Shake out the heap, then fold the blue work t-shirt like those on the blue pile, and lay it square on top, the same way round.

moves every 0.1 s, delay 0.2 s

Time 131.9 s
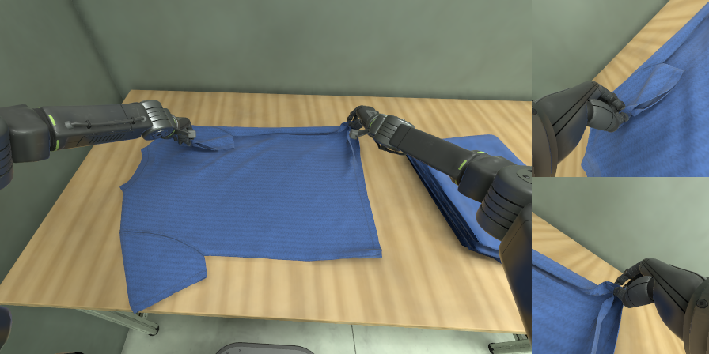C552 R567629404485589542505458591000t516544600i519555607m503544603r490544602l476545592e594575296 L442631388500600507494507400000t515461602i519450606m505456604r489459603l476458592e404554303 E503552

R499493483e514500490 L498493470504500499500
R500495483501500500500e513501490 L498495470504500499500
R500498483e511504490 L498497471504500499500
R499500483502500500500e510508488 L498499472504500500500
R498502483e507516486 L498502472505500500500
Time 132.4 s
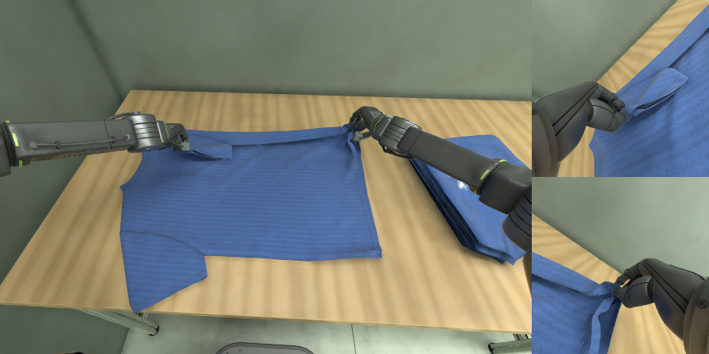C552 R567626398485589543504457590000t516544600i519555607m503544603r490544602l476545592e601576291 L442628376500599513494513401000t515461602i519450606m505456604r489459603l476458592e394554295 E503552

R498504483502500500500e505524483 L498503472505500500500
R498505483502499500500e501533480 L498504472505500499500
R499506483502500500500e497539477 L498506473504500499500
R499507484502500500500e492541477 L498507474504500499500
R501509486502500500500e489539478 L498508477504500500500
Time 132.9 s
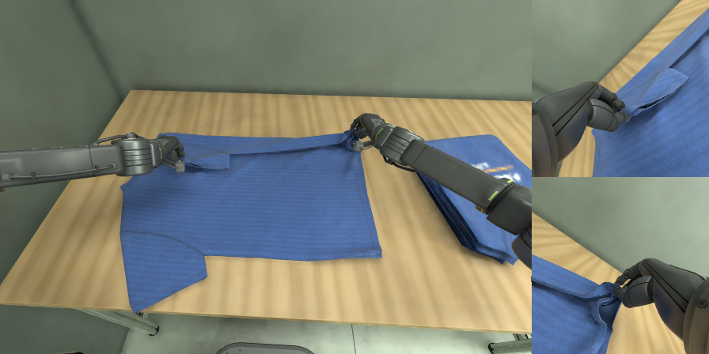C552 R566627392485588545504455589000t516544600i519555607m503544603r490544602l476545592e603585283 L441629365501598520495520402000t515461602i519450606m505456604r489459603l476458592e387557288 E503552

R502509489502500500500e489532482 L498507481
R502507491e490524487 L499505486502500500500
Re493514493 L500503491
hold
R500500499 L500500498
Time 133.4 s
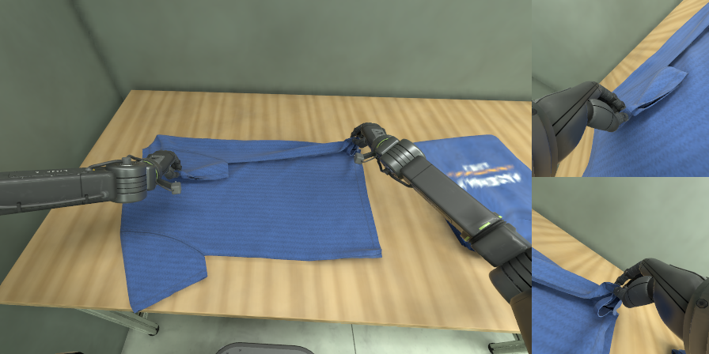C552 R566630387485587546504454588000t516544600i519555607m503544603r490544602l476545592e600597276 L440632358501597525495525403000t515461602i519450606m505455604r489459603l476458592e385560284 E503552

hold
hold
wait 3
R500499500
hold
hold
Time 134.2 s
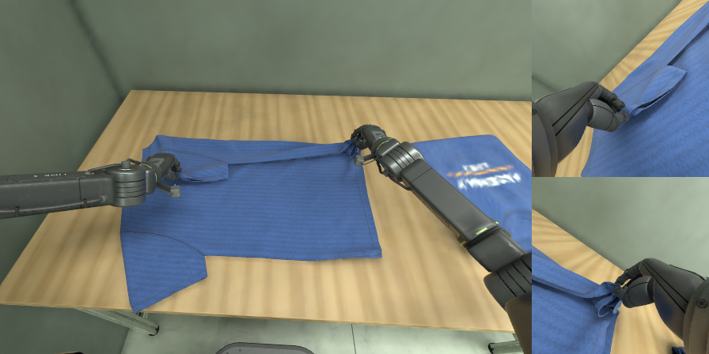C552 R567631387485587547504453588000t516544600i519555607m503544603r490544602l476545592e599598275 L440632357501597525495525403000t515461602i519450606m505455604r489459603l476458592e384560283 E503552

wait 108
R501500497 L500501499
R501500495499500501500 L500503499
R501501491498500501500 L500505498
R501502489497499502500 L500506498499500500500
R501504487496499502500 L500507498
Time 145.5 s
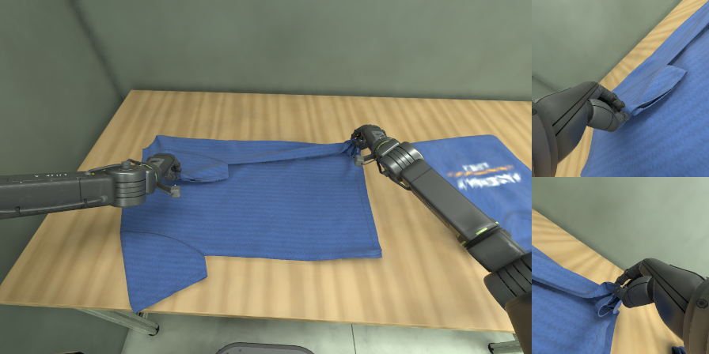C552 R567631386485587546504454589000t516544600i519555607m503544603r490544602l476545592e600598275 L440633357501597525495525403000t515460602i519450606m505455604r489459603l476458592e384561283 E503552

R501506487495499502500 L500508498498500500500
R502507487495499503500 L500508498497500501500
R502508488495499503500 L500507498497500501500
R502509489495499503500 L500506499496500501500
R501509491495499502500 L500505499497500500500
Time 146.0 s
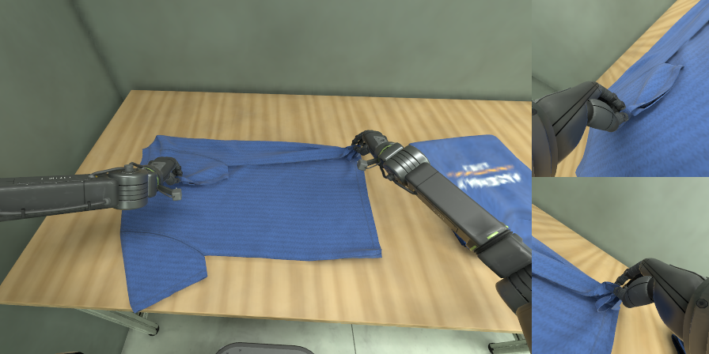C552 R567633381481589541505459591000t516544600i519555607m503544603r490544602l476545592e603597272 L440636357501597522495522403000t515460602i519450606m505455604r489459603l476458592e385561284 E503552

R501508493496499502500 L500504499497500500500
R501506495497499502500 L500503499
R501504497
L501500499499500500500
hold
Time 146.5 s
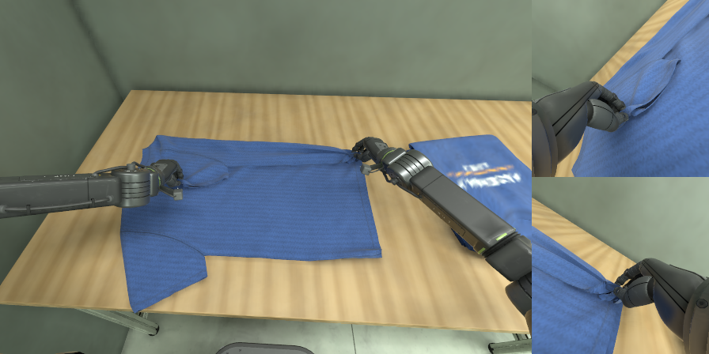C552 R567637378478591535505465593000t516544600i519555607m503544603r490544602l476545592e605596272 L440639357501598518495518402000t515461602i519450606m505455604r489459603l476458592e386562285 E503552

hold
hold
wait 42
R501498504
R502497509
R503497513
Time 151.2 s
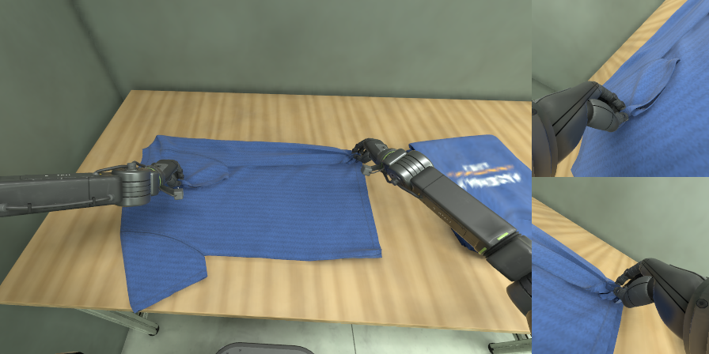C552 R567637378478591535505465594000t516544600i519555607m503544603r490544602l476545592e604596272 L440639356501598517495517402000t515460602i519450606m505455604r489459603l476458592e386561286 E503552

R503499512t503527480 Lt504468477
R502500508t501518488i497476490m501498498r500502500l500502500 Lt502476485i497521490m499506496r500497500l500498500
Rt498499500i498488496m500504501r500506500l500505500 Lt499496497i498509496m499499499r500493500l500494500
Rt497484504i498497498m500508502r500508500l500508500 Lt498511502i498500499m499494501r500493500l500490500
Rt496481505i498498499m500508503r500507500l500507500 Lt498513503i498499499m499493501r500493499l500493500
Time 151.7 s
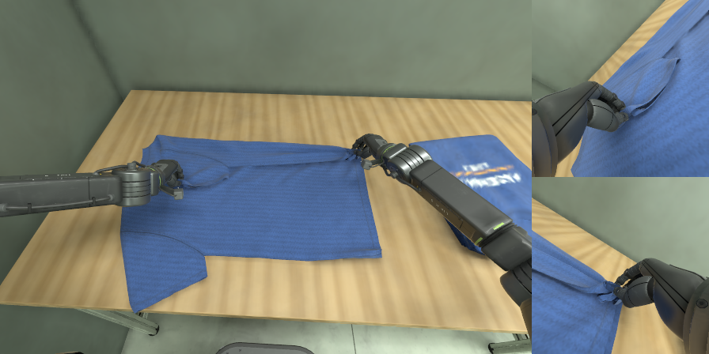C552 R568637383477591535505465594000t516544600i520555607m504545603r490545602l476546592e603594276 L440639356501598517495517402000t515460602i520450606m504455604r489458602l476457591e386561285 E503552

Rt497481504m500508503 Lt498513503m499494501r500494500l500494500
Rt499491501m500503501 Lt499507501m499498500r500496500
Rt500499500m500501500 Lt500501500
Rt500501500i500502500m500501500r500502500l501503500 Lt500501500i500497500m500498500r500497500l501497500
R501499499t500495500i500507500m500506500r500508500l501508500 L500499498t500505500i500493500m500494500r500493500l501493500
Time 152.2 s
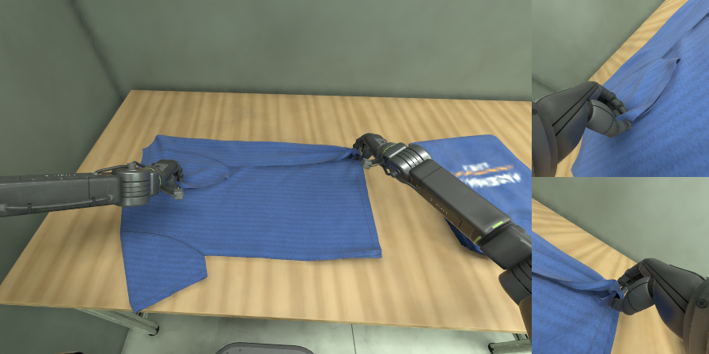C552 R568637383478591535505465594017t512523605i518553606m503554606r490553602l476554592e603594276 L440639356501598517495517402014t512474605i517449605m503447605r489449602l476447592e386561285 E503552

R502498498t500494500i500508500m500507500r500508500l500508500 L500498497
R504496498 L499496497l500496500
R506493497499500500500 L499493496
R508487497496501498500 L500488495
R509481497493502497500i500499500m500499500r500499500l500499500 L500483494
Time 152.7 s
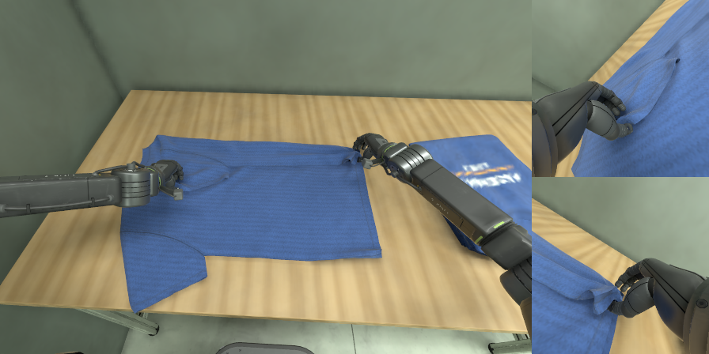C552 R569637383478591535505465594029t512519605i518560606m503561606r490561602l477562592e604594275 L440638356501598517495517402025t512479605i517442605m503442605r489441602l477440592e386561285 E503552

R507475495489502495500 L500477493496500500500
R504472493487502493500t500502500r500498500l500498500 L500473493493500500500
R500472490486502492500i500499500m500498500 L501473491490500500500e498478500
R498475489487502492500t500501500i500499500m500499500 L501476490490500500500e499481500
R498483491491501494500 L502483492
